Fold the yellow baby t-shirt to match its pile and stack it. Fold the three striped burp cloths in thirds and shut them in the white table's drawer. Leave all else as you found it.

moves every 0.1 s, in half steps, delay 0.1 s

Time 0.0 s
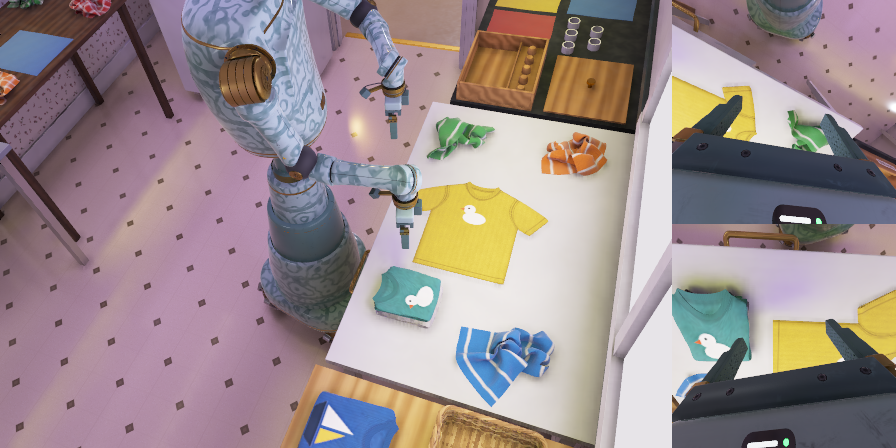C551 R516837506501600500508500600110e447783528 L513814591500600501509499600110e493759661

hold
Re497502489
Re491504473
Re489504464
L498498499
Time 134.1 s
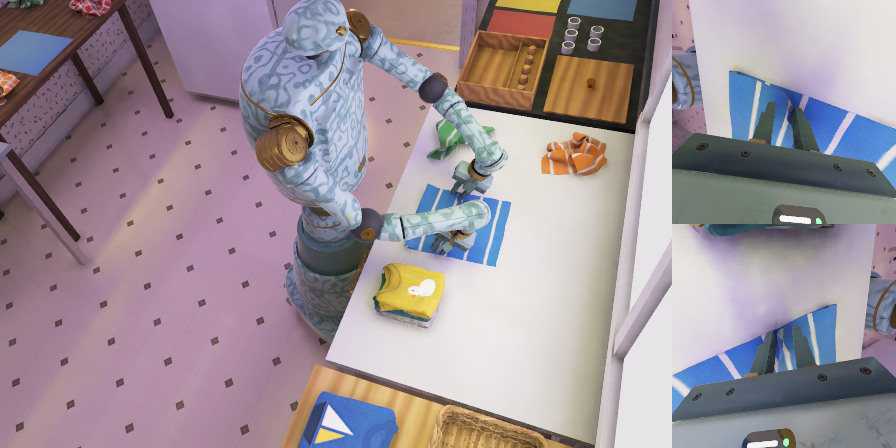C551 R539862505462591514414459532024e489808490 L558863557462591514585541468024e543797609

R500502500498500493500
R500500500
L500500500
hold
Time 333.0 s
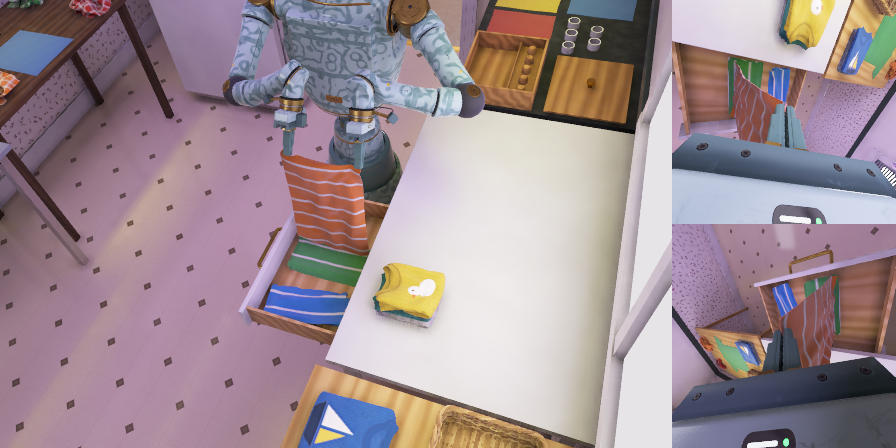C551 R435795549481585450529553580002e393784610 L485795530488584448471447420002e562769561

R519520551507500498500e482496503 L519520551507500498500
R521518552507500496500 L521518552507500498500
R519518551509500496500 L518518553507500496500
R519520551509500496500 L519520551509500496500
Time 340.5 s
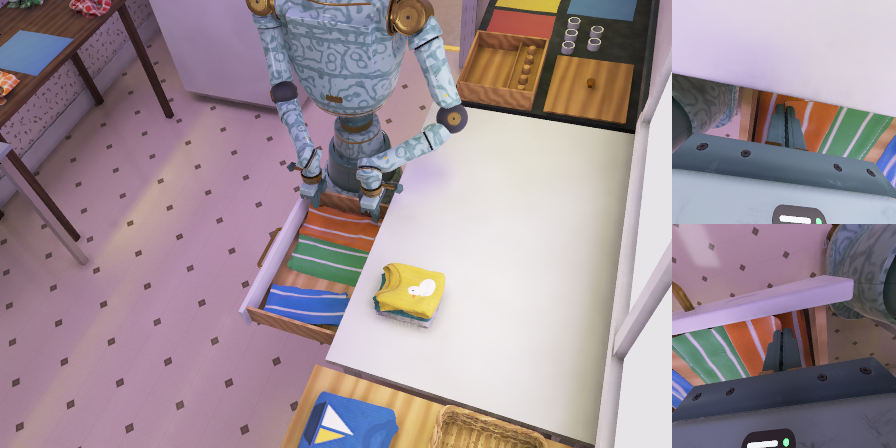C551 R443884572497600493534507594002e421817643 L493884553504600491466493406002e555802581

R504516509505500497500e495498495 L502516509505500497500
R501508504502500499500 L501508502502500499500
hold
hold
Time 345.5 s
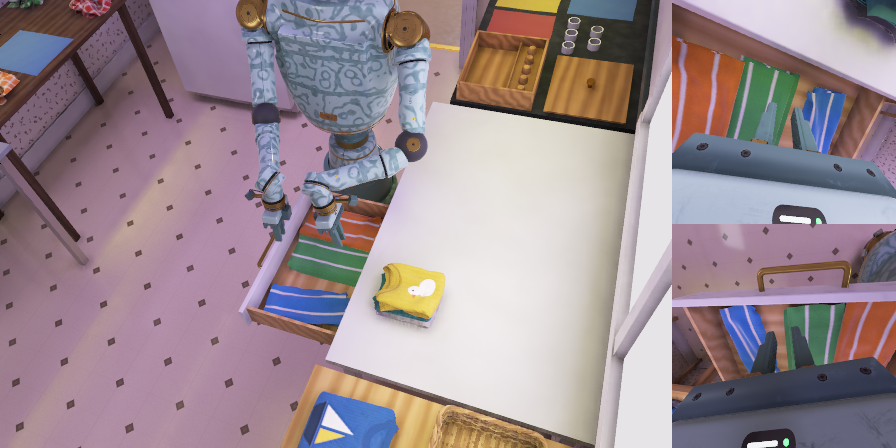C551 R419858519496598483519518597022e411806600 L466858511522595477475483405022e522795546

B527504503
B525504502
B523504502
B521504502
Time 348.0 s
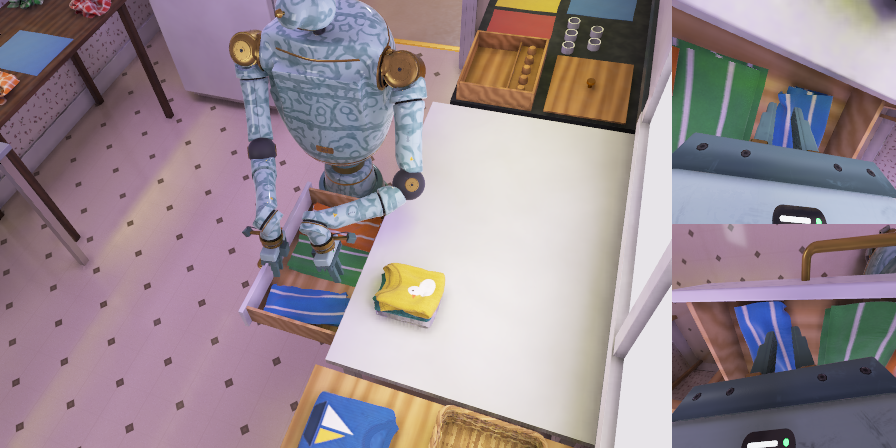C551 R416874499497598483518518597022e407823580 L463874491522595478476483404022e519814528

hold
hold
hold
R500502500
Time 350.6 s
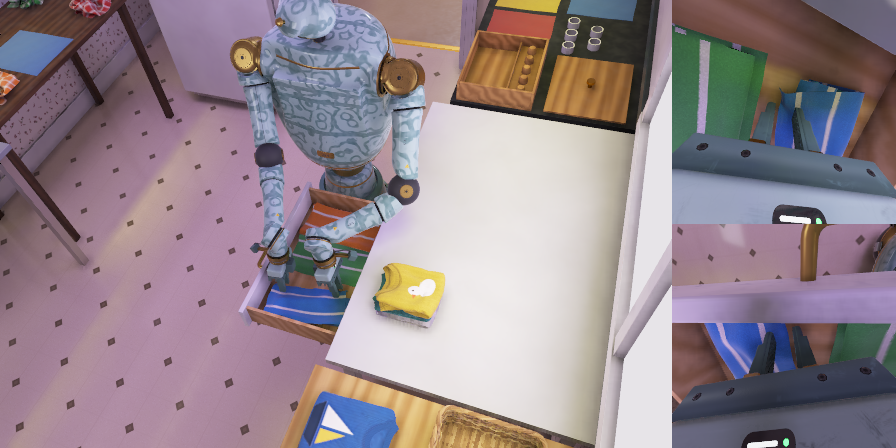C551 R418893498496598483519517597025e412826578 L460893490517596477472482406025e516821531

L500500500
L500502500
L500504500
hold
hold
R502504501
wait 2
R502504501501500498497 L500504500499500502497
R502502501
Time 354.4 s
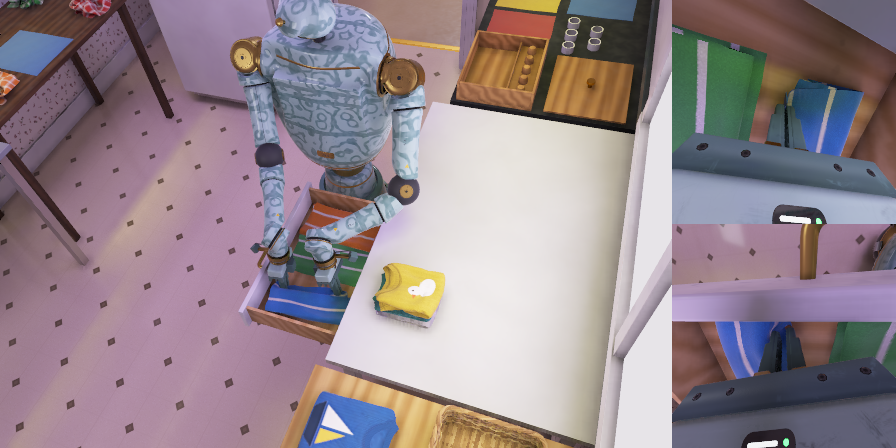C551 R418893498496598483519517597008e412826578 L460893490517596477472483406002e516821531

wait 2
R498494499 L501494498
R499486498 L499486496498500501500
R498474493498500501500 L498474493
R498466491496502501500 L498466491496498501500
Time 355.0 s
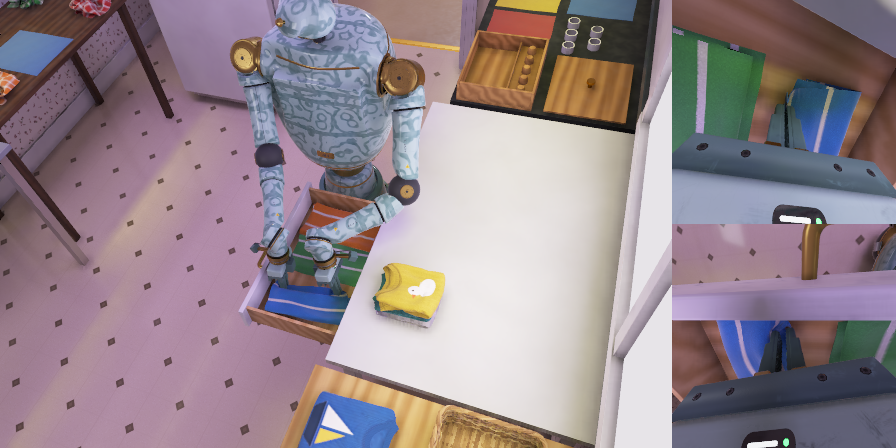C551 R418892497497598483519517597008e412826578 L460892490516596477472482406002e516821531

R498464491496502501500 L498462491496498501500
R498464491496500501500 L498464491496500501500
R498472493496500501500 L498472493496500501500
R499480496 L499480496
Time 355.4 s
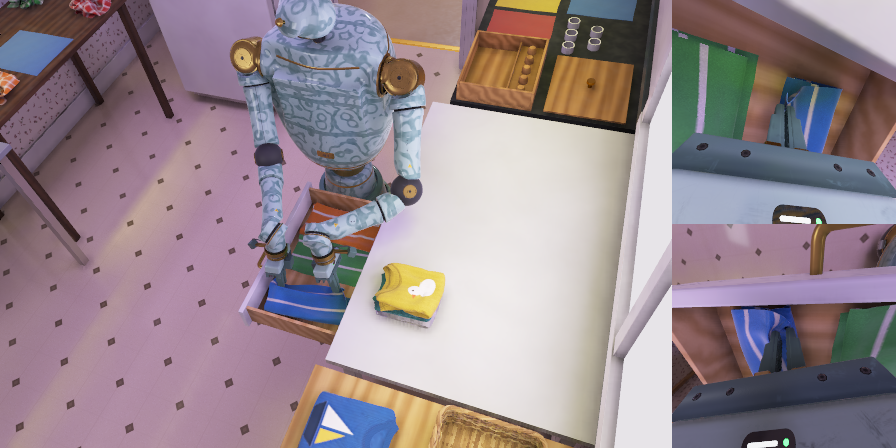C551 R417884495496598479519521596008e411826579 L460884488516595474473479406002e518820529

hold
R500496500 L501496498
hold
hold
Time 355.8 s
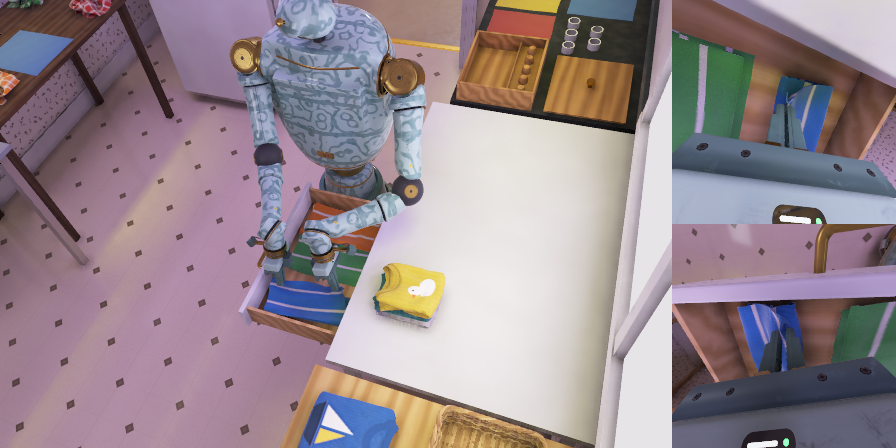C551 R417882495496598479520522596008e411826579 L460882487515595473473478406002e518820529

hold
hold
R499484496498500501500 L499486496498502501500
R498468491496502501500e490500499 L496470491496502501500
R497452489491504502500e488500499 L497454482493502502500
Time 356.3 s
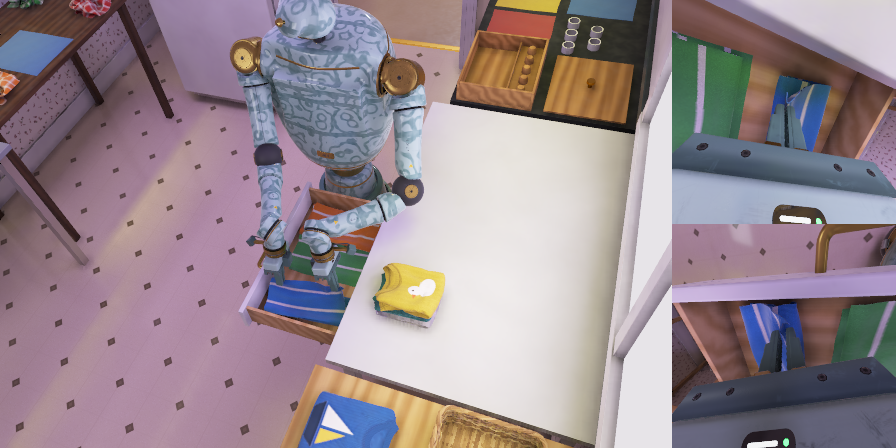C551 R417880494495597478520523595008e411826579 L459880486515595472472477407002e518819529

R496444486491506502500e490498497 L495444480491502502500
R496440484491506502500e493496494 L496438478491504504500
R498438485491506502500e492494492 L496438476491504504500
R499438487491506504500 L498438477491504502500
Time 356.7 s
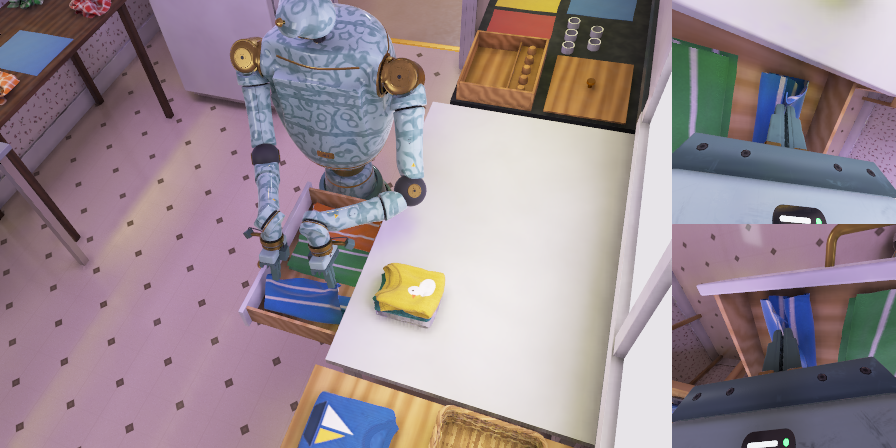C551 R416866491493595471524530592002e408825578 L458867481512593465471470409002e521816525

R499436487491506504500 L498436479489502501500
R501438488489506503500 L500438479489502503500
R503438488489506503500 L500438477489502503500
R505438491491506504500e491490487 L503438476489502501500
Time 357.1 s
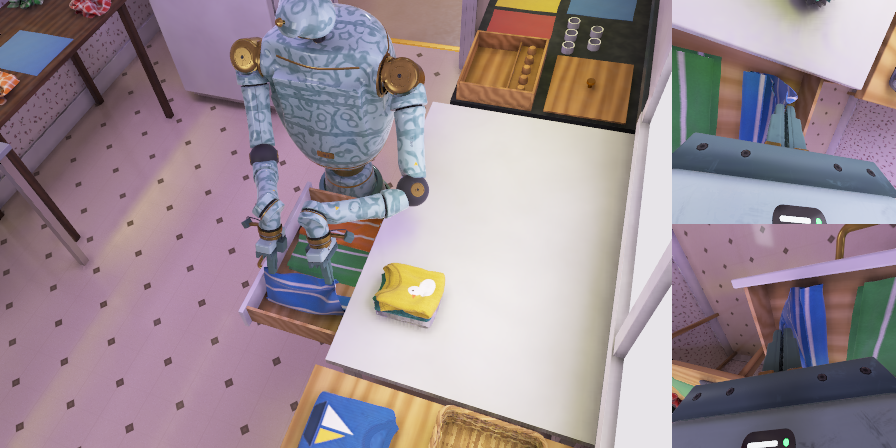C551 R416853488489593464527538589002e408824576 L458854476509590458470462412002e522812522

R505436491491508504500e490488485 L502436478489502501500
R503438490489508503500e492486483 L500436479489502503500
R501436488489506503500 L497438481489502503500
R497436489489504503500 L495436480489502503500
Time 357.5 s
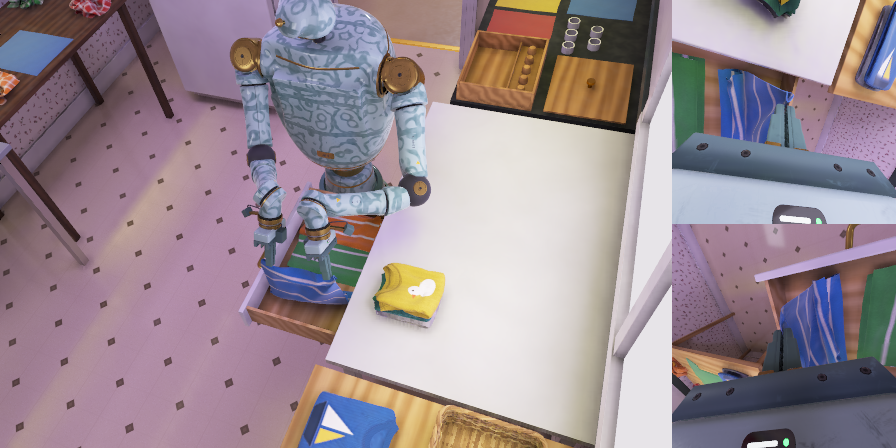C551 R417840486485589458530545584002e406821572 L458840471507587451469455416002e523808519

R496436486488502505500 L495436480489500503500
R494438484488500505500 L493436481488500505500
R493436479488500505500e487478478 L493436481486500504500
R493436479488500505500e486476477 L493436481486500504500
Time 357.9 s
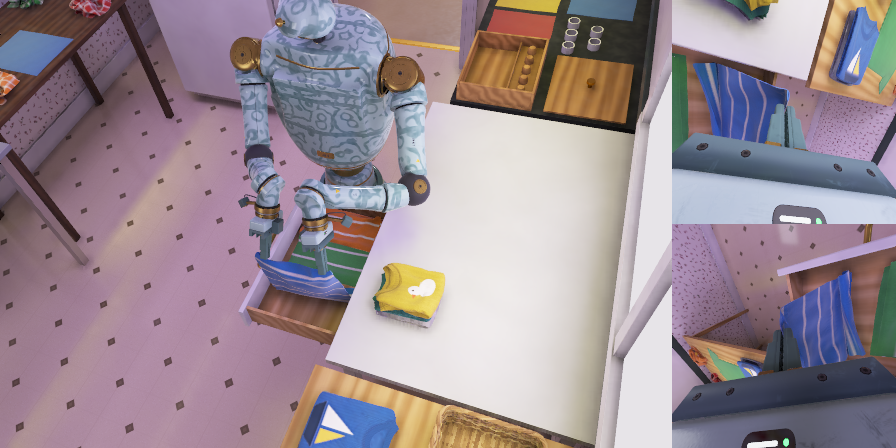C551 R416828483482585451530552580002e406819570 L457829468505583445470448420002e522805517

R491434479488500505500e489474478 L493436481488500505500
R491434481488500505500e493474479 L492434483488500505500
R492434483488500505500e493476479 L494434484487500503500
R494436484489500503500e493474479 L494436486489500503500
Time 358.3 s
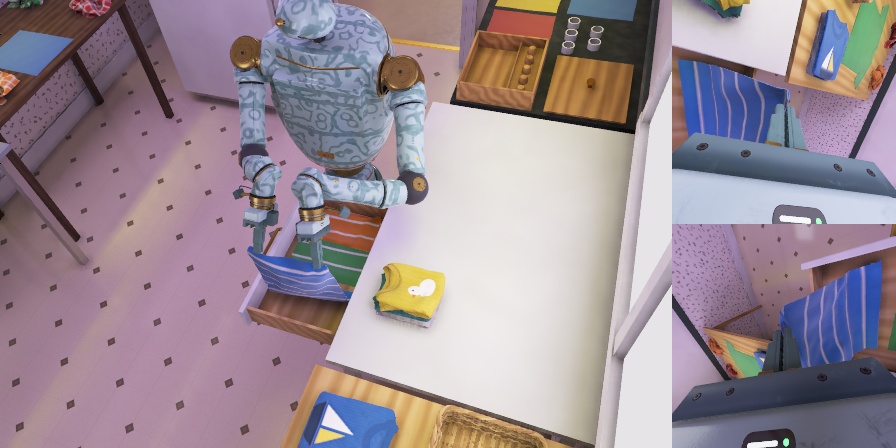C551 R414815479479580444528560575002e403813565 L455815464502578437472440425002e520800514

R494434486489500503500e493472479 L496436486491500504500
R496434486491500504500e493468479 L495434488491500504500
R497434489491500504500e493468479 L495432488489500503500
R497434489491500504500 L495434488491500504500
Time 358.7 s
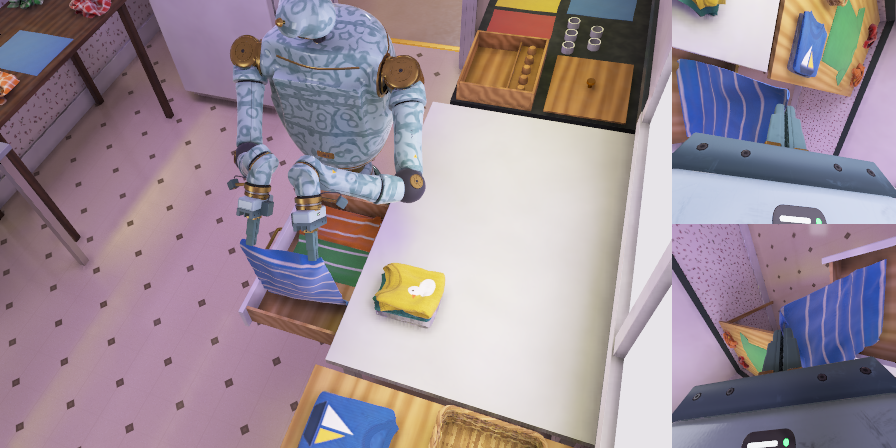C551 R413801476477575438526566571002e402807560 L454801461500573432473434430002e518795511

R494436490491500504500 L497438489491500504500
R496448493493500502500 L498448493493500504500
R499464496495500503500 L499464496495500503500
R501480498 L499482498
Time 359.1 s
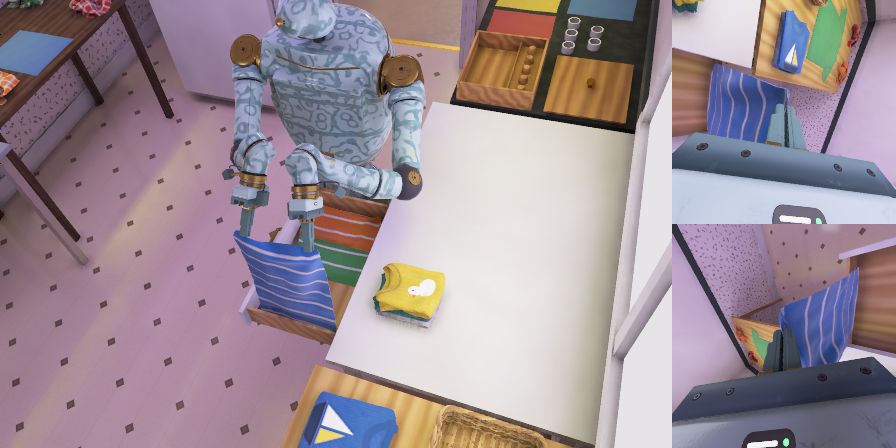C551 R412789473476571434525570567002e401800556 L453790458498569428475430433002e516790509

R500494500498500499500 L500494500498500499500
hold
hold
hold
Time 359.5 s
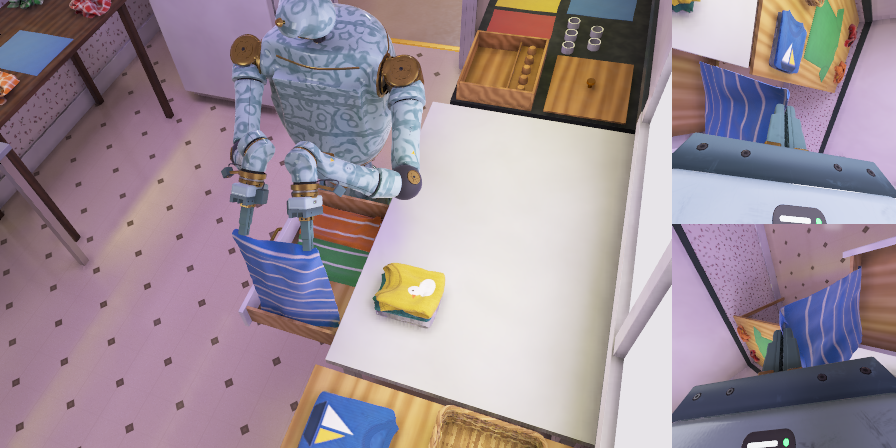C551 R412788473476571433525571566002e402799556 L453788458498568427475429434002e516789509

hold
hold
L499498502
hold
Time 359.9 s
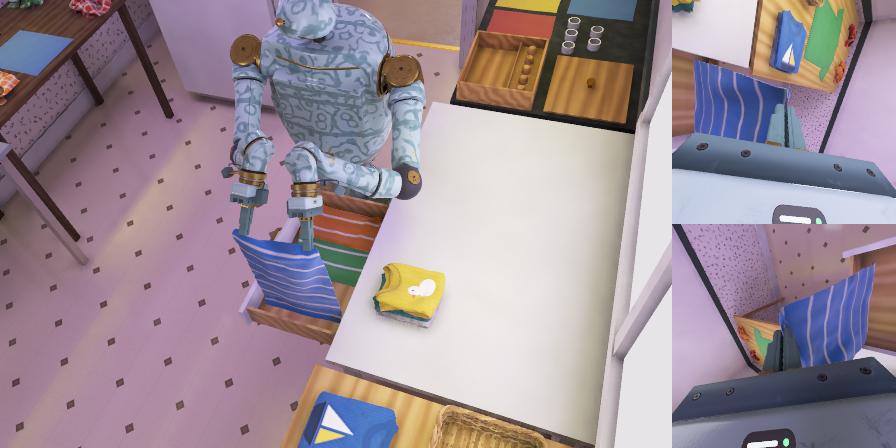C551 R412788473476571433525571566002e402799556 L453788458498568427475429434002e516789509

hold
hold
hold
hold
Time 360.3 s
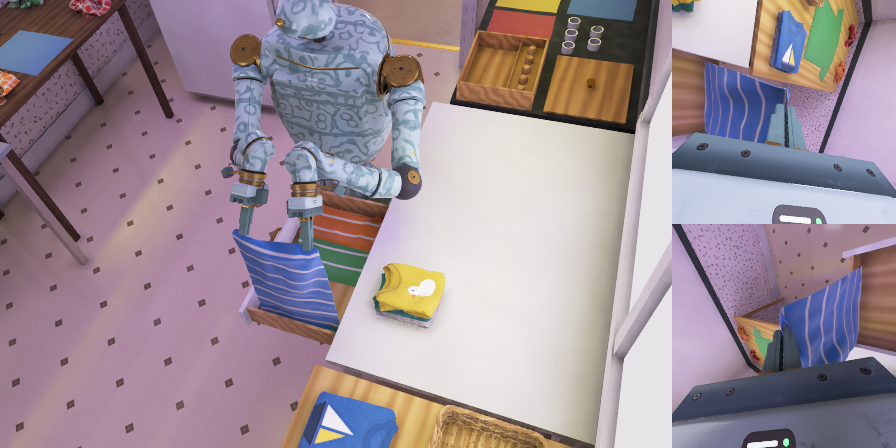C551 R412788473476571433525571566002e402799556 L453788458498568427475429434002e516789509

hold
hold
hold
hold
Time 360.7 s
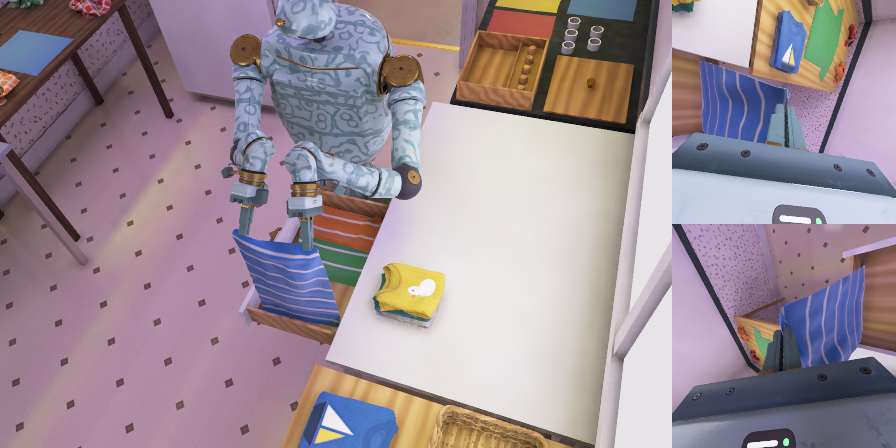C551 R412788473476571433525571566002e402799556 L453788458498568427475429434002e516789509

hold
hold
hold
hold
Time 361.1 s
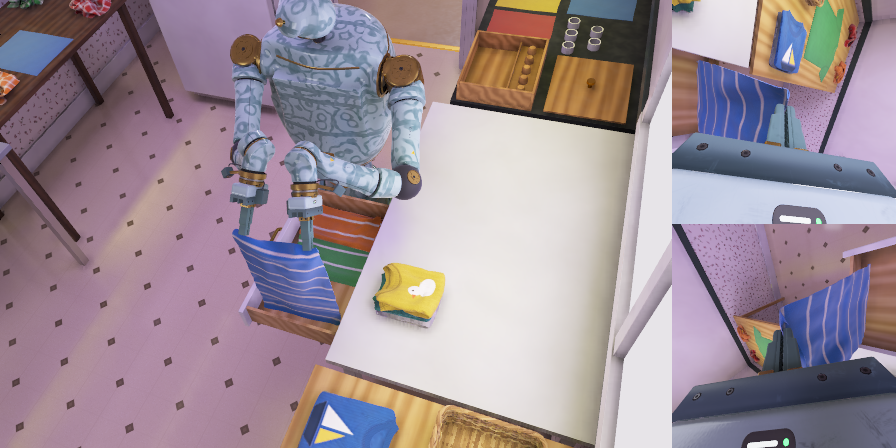C551 R412788473476571433525571566002e402799556 L453788458498568427475429434002e516789509

hold
hold
hold
hold
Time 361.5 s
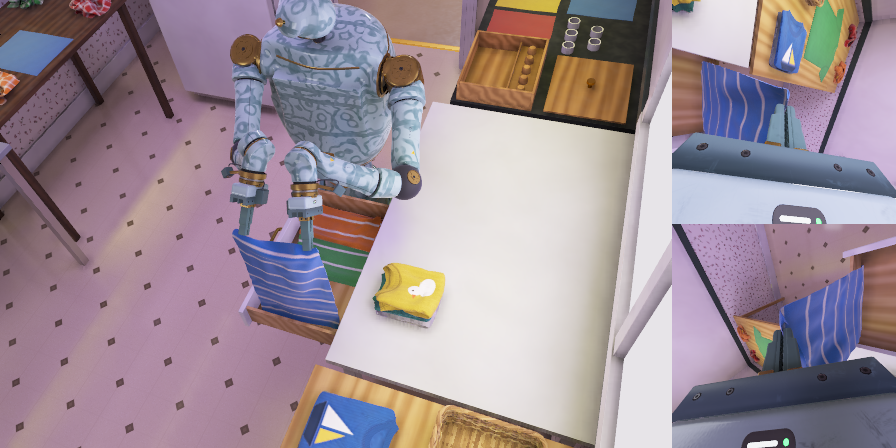C551 R412788473476571433525571566002e402799556 L453788458498568427475429434002e516789509

hold
hold
hold
hold
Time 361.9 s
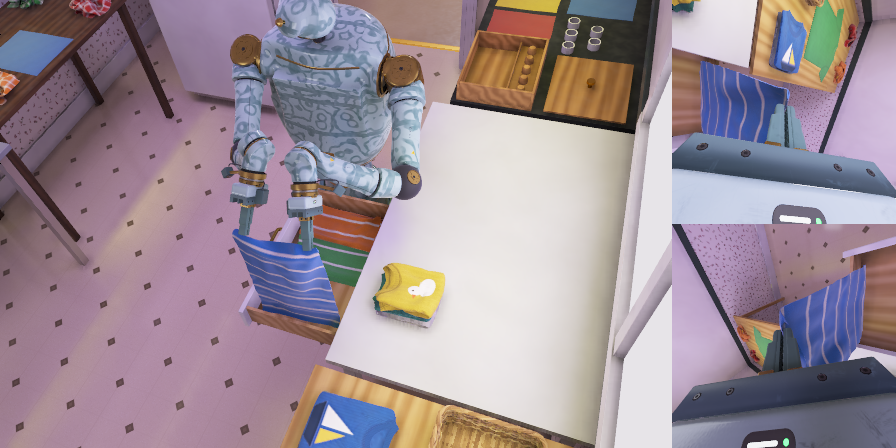C551 R412788473476571433525571566002e402799556 L453788458498568427475429434002e516789509

hold
hold
hold
hold
hold
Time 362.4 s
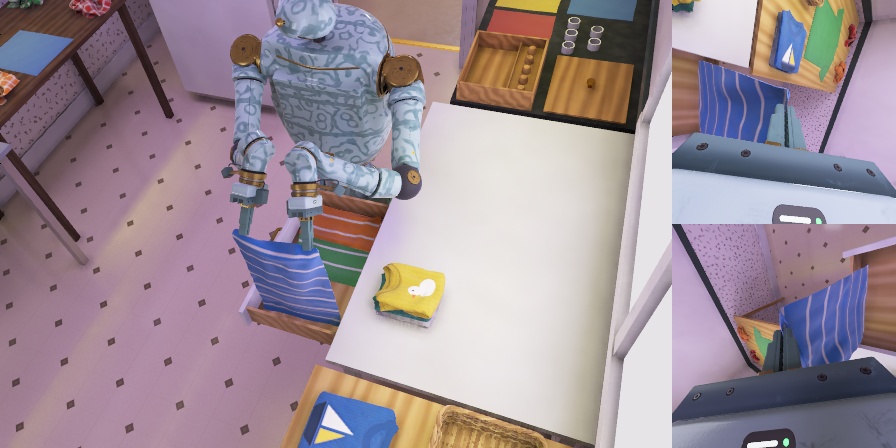C551 R412788473476571433525571566002e402799556 L453788458498568427475429434002e516789509

hold
hold
hold
hold
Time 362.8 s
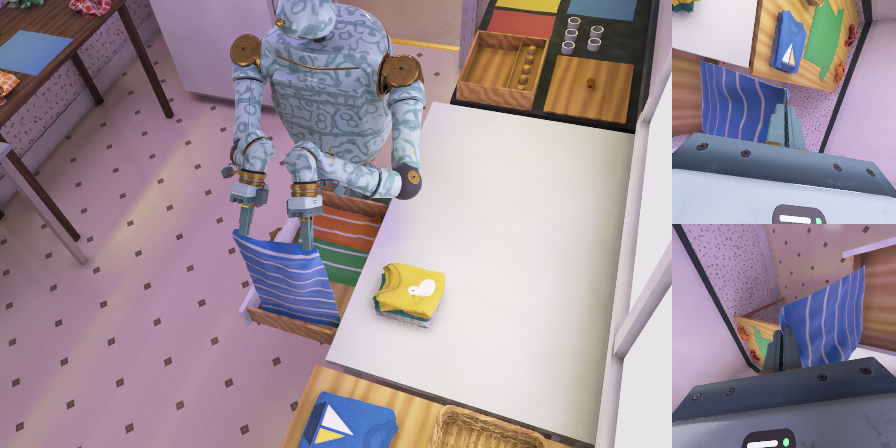C551 R412788473476571433525571566002e402799556 L453788458498568427475429434002e516789509

R498508499 L499508498
R497518497 L497518497500498500500
R496528499502500501500e498516508 L498528499502498499500
R498532506e495518511 L498532506
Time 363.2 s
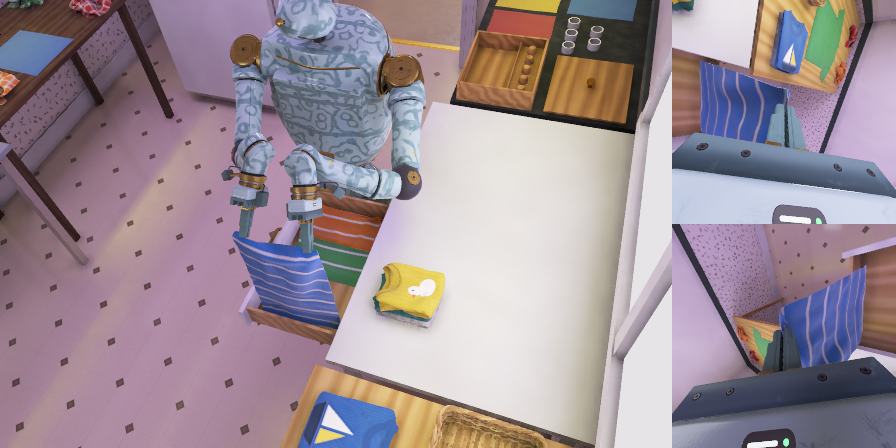C551 R412790473476571434525571566002e402801556 L453791458499569427476429434002e516789509

R505532520504500499500 L505530518504500499500
R512528530505500497500 L512526532504500499500
R515522537505500497500 L515522537505500497500
R515516537504500499500 L515516537505500497500
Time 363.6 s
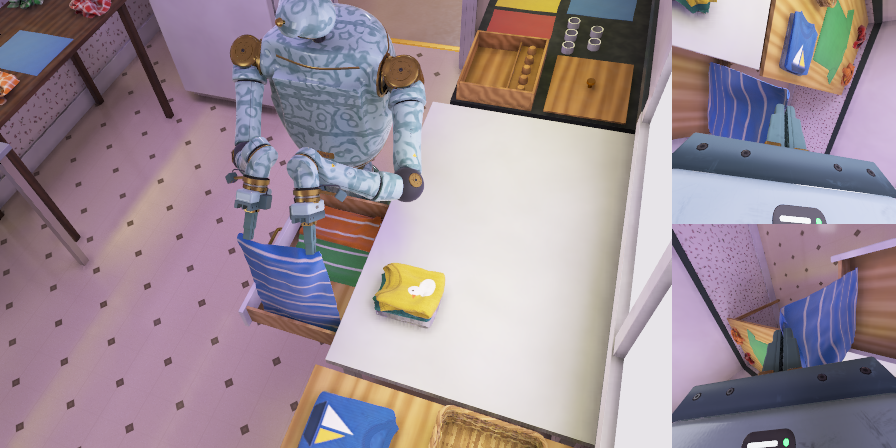C551 R413797477476573436525568568002e401805559 L454797462500571429475432432002e517793511

R513512537504500499500 L515514537e519500499
R514512539504500499500 L514512539504500499500e527482491
R516510540504500499500 L515512542505500497500e530472488
R516510540505500497500 L515512542505500497500e530466488
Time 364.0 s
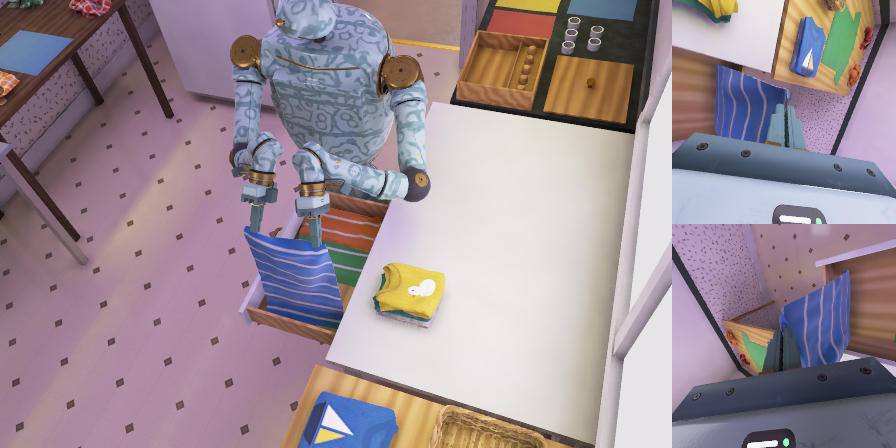C551 R416800485477575438526566570002e398808562 L457800470500573431474434430002e521794511

R514512539505500497500 L514512539505498497500e528462487
R515516537507500498500 L513516537507498498500e526460489
R513518535507500498500 L513520537509500498500e524462490
R513520535509500496500 L515522537509500498500e523462492
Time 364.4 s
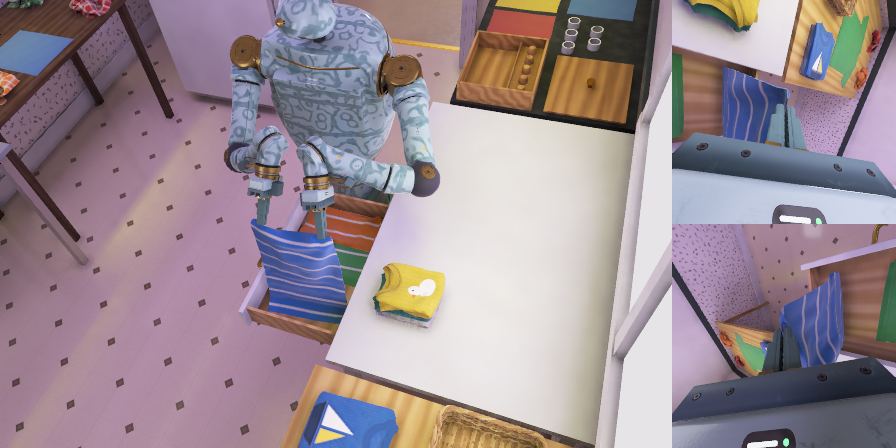C551 R419803493478577441526563573002e394809563 L460804478502575434473436427002e527786508

R513524535509500496500 L515524537509500496500e519466493
R511526534509500496500e470492504 L513524535511500497500e514470496
R511528534509500496500e466488503 L511528534511500497500
R510528532509500496500e468488503 L512528532509500496500
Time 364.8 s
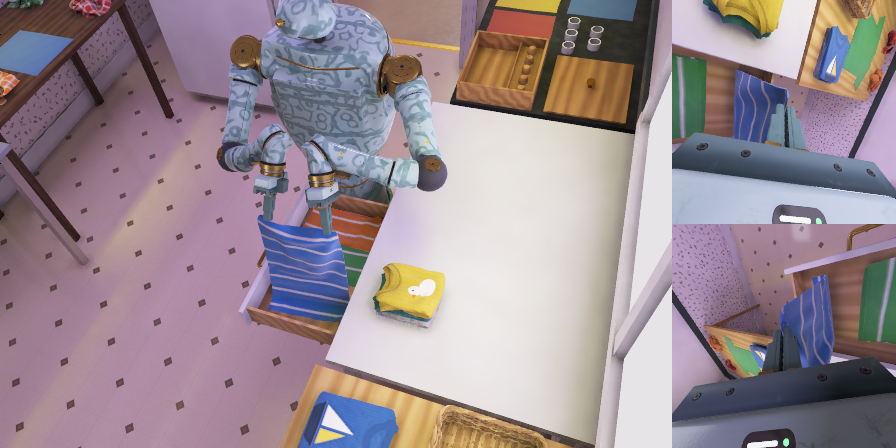C551 R422808500480581445528558576002e388809564 L463809485503579439472442423002e531780507

R510530530509500496500e478496504 L510530530509500496500
R511530526509500496500e488502507 L509530525509500496500
R510532524509500496500e495508509 L509534525511500497500
R508534523509500496500e497512512 L508536523512500495500
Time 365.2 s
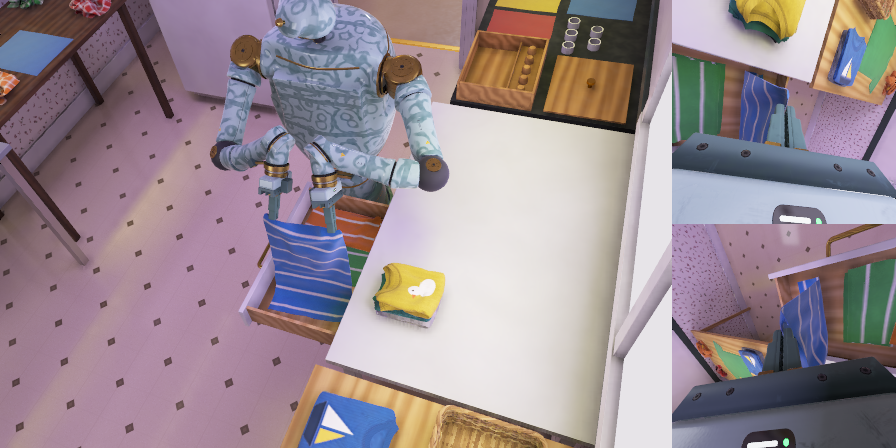C551 R424816507482586452529552580002e383809566 L465816492505583445471449419002e533781508

R509538521512500495500e497514512 L507536521510500494500
R507538519512500495500 L505536518509500496500
R504530514 L506530514507500498500
R504520509504500499500 L506522510504500499500
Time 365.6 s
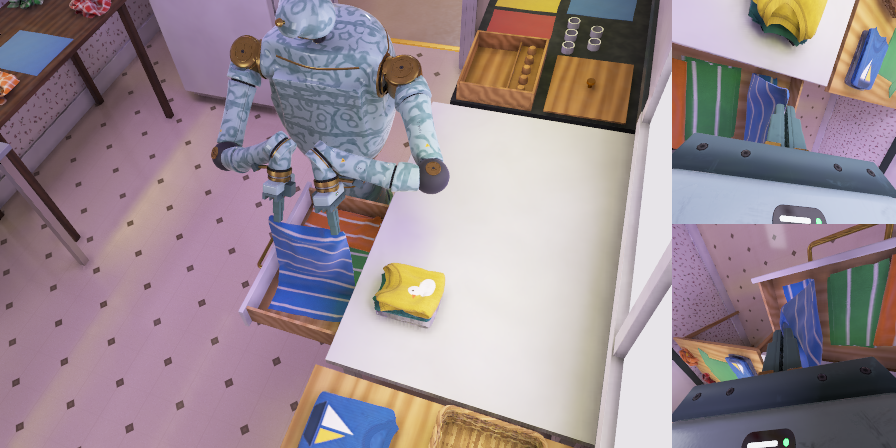C551 R425824511484589458531545584002e383812569 L466824495508587451469455416002e533785509

R503510505 L502510507504500499500
L499502502
L498498499500500500500
L499500502
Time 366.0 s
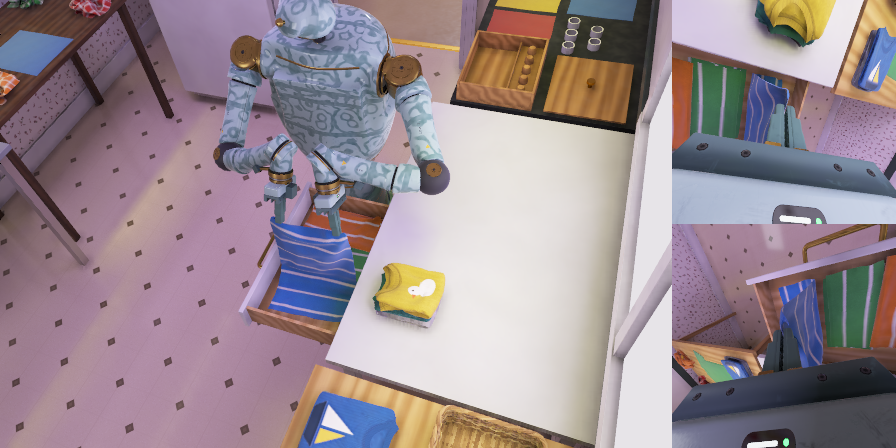C551 R426825511485590459531544584002e383813569 L467825496508587452469457415002e534785509

hold
hold
L500498500
hold
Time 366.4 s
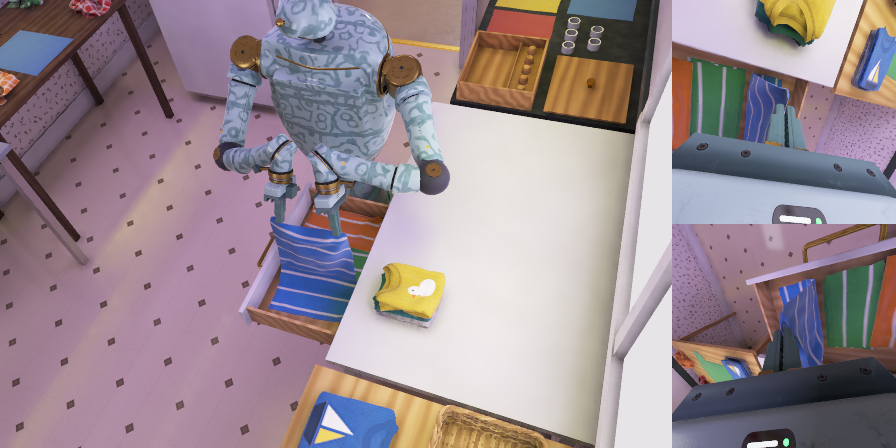C551 R426825511485590459531544584002e383813569 L467826496508587452469456415002e534786509

R499500502
hold
hold
hold
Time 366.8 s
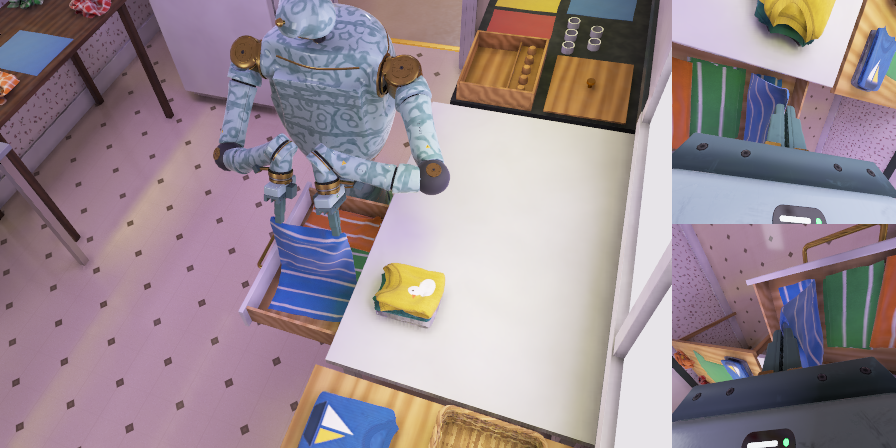C551 R426825511485590459531544584002e383813569 L467825496508587452469456415002e534786509

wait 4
R498508501502498499500 L498508506500498500500
R493520502502496499500 L497518510502496499500
R491530502505494497500 L495528509505494497500
R490532497505494497500 L496530505505494497500
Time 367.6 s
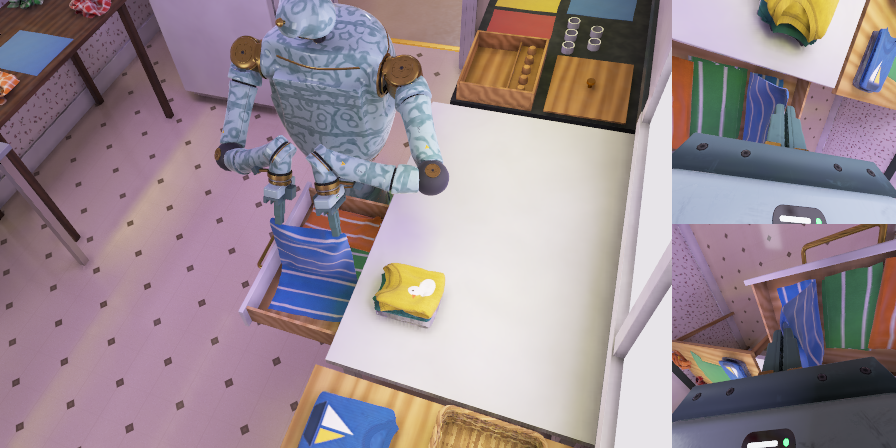C551 R425827511486590460530543585002e384815571 L466827497509588453470457415002e533786509

R493532490502494499500 L497530497502494499500
R493528481 L495526488
R493524473e521514508 L492524477
R488522468500500500500e520508503 L490522468
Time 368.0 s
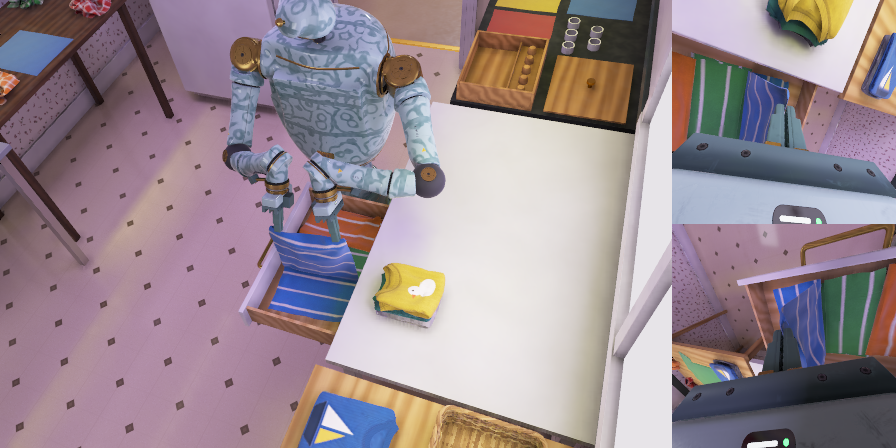C551 R423834509489591461527541587002e388822576 L465834496512588455473459413002e531790510

R487522463500498500500 L490520462
R490520462 L488518459499498502500
R489520464 L487520463e491524510
R489520466 L489520466498500501500
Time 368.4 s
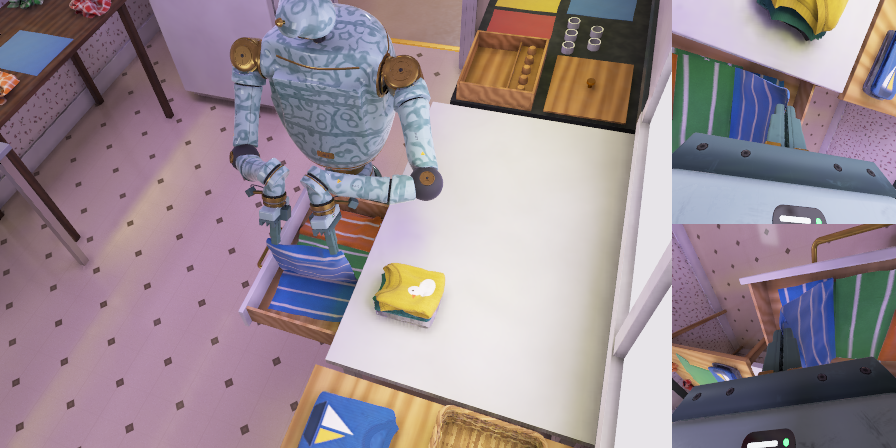C551 R421839500489592461526540588002e395823576 L463839488512589455474460412002e529796512

R491520466498500501500 L489520466
R491520466 L489518466496500501500
R491520466496500501500 L489518466
R488518468496500501500 L491518466498500501500
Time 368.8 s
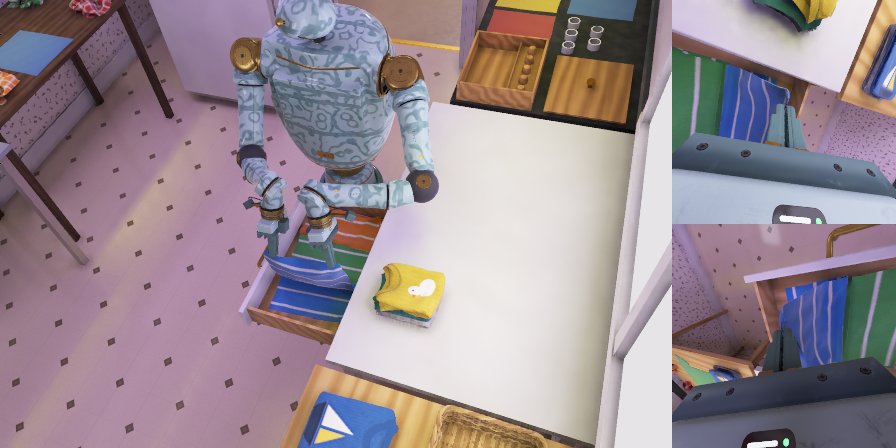C551 R419843494488591461526541587002e399823575 L461843481512588454474458413002e527798513

R488518468496500501500e510496493 L489520466497502503500
R491520466 L489520466495502503500
R491520466496500501500 L491520466496500501500
R490520468 L491520466
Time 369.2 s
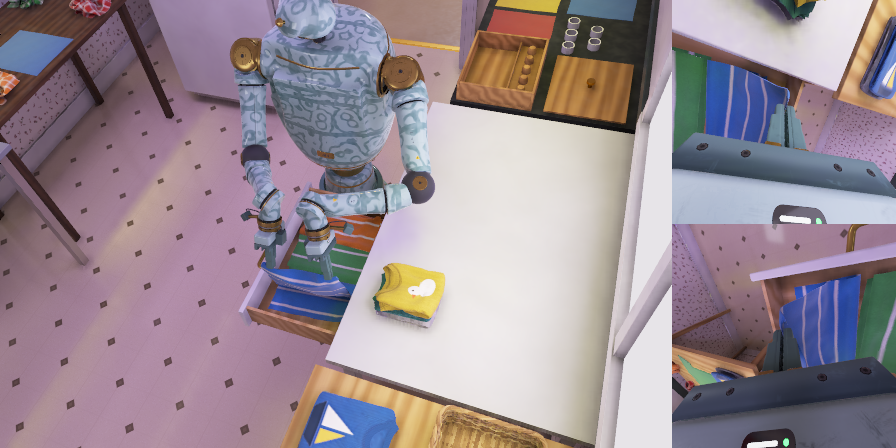C551 R417848486488590459526543587002e402822574 L459848474511587453474456414002e524800514

R490520468496498501500 L490522468496500501500
R490522468495500503500 L490522468
R492524471495500503500 L490524470495500503500
R491524473495500503500 L492524471495500503500
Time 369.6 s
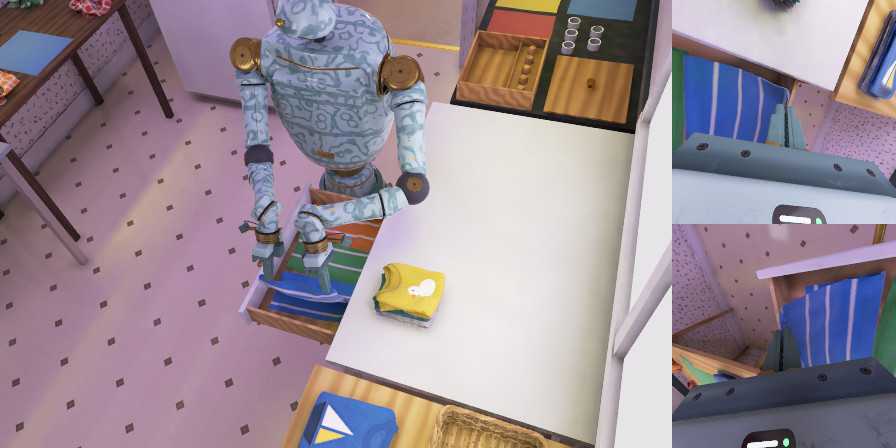C551 R414853479488589456526545585002e406821572 L457853467511586451475455415002e520801514

R491526473494500500500 L493526473495500503500
R493526473494500500500 L491526473495502503500
R493520479 L492520477496502501500
R496512484498500501500 L496514486496500501500
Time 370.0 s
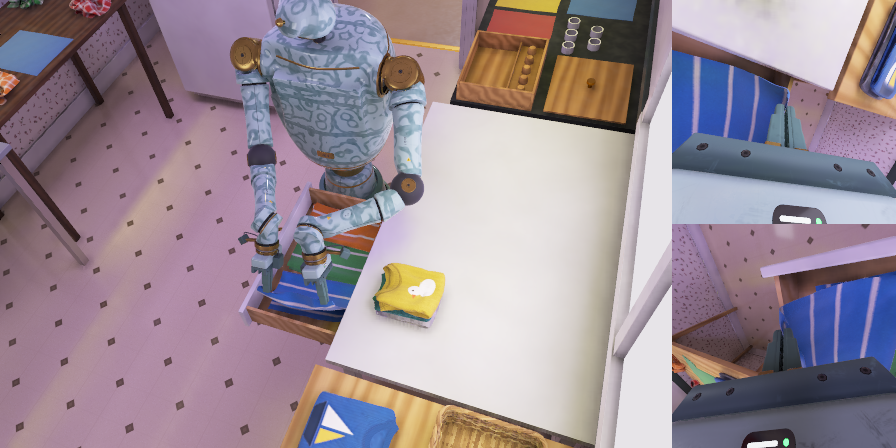C551 R413859472487587453525549584002e409818569 L455859459510585448475451416002e516802515

R498506493 L497506495
hold
hold
hold
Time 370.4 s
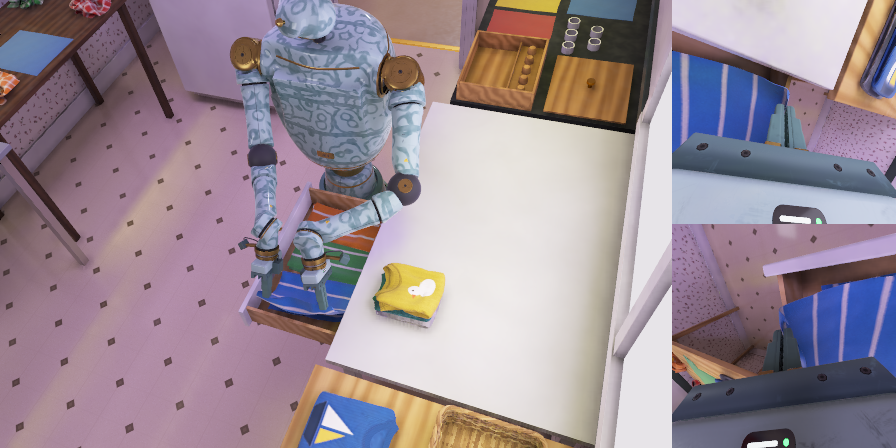C551 R412860471486587452525549583002e409817568 L454860458509584447475450417002e515802515

hold
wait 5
R499506496498500501500 L499506496498500499500
R496514491495498503500 L498516491496498499500
R499524496e498500501 L499526498
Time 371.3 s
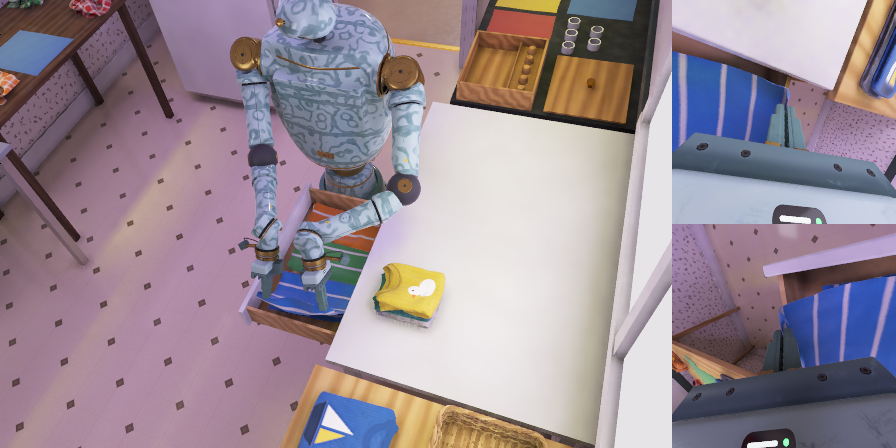C551 R412862470486586452525551583002e409817568 L454861458510584446476449417002e515802515

R503528505498500501500e498508508 L502530507
R503528518 L505528518
R507526527 L509526527
R508520529 L508522531501500498500
